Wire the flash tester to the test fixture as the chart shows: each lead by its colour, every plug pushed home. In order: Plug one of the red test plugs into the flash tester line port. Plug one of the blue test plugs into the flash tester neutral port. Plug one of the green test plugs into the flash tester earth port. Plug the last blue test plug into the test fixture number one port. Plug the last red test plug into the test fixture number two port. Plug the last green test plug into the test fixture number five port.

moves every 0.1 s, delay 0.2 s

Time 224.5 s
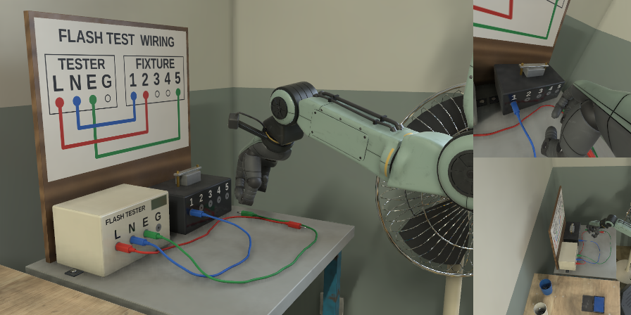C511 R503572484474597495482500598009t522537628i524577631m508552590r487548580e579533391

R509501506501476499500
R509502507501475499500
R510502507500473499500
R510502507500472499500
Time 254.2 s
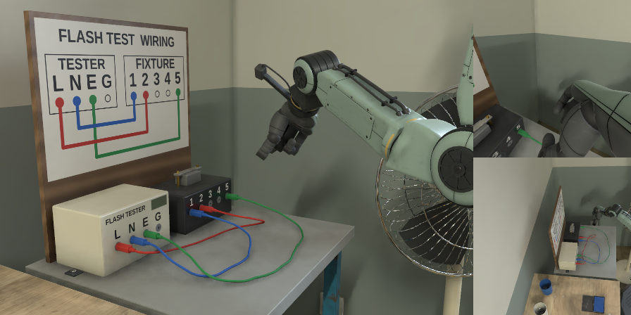C511 R517551504451585519537500593027t522524629i522588630m508552589r487549580e579532394

hold
hold
hold
hold
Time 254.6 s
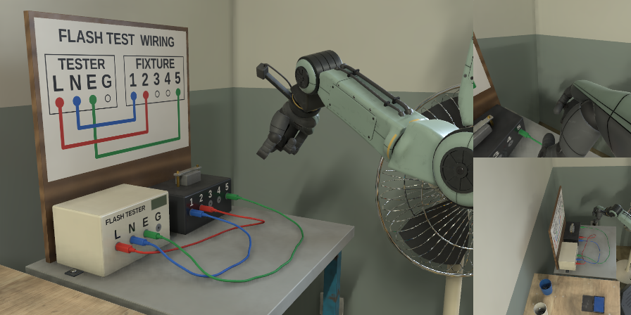C511 R517551504451585519536500593027t522524629i522588630m508552589r487549580e579532393

hold
hold
hold
hold
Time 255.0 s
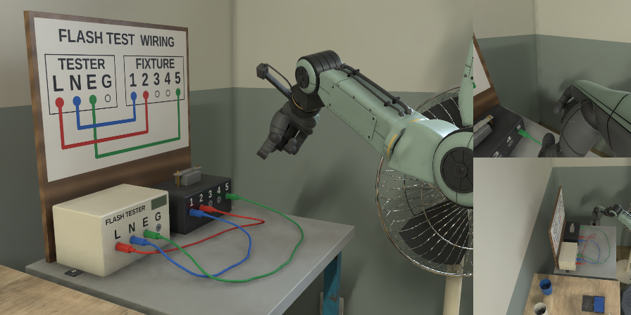C511 R517551504451585519536500593027t522524629i522588630m508552589r487549580e579532393

hold
hold
hold
hold
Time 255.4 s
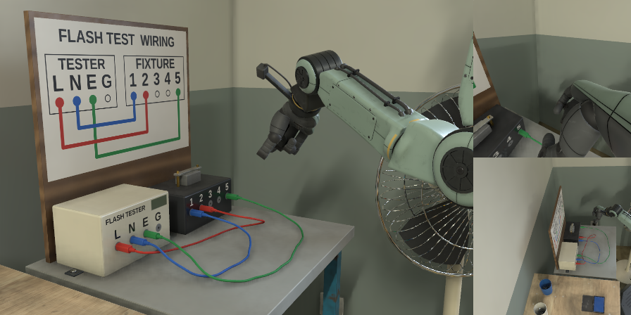C511 R517551504451585519536500593027t522524629i522588630m508552589r487549580e579532393

done
